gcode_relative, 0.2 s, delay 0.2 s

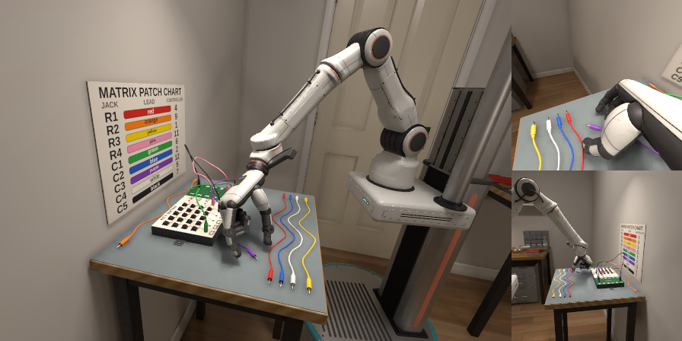R 578 367 34, -31 39 -87, 80 60 -1, 46, tips 21 20 176, 21 113 178, 9 62 105, -14 57 93, -31 55 84. Base. Camera 587 861 413, 0 -94 -34, -100 -3 9

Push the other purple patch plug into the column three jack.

G91 G1 X0.2 Y0.2 Z-3.0 A0.0 B0.0 C0.0 S44.6
M100 (thumb) -0.3 1.0 -1.7
M100 (index) 0.0 -2.8 -5.0
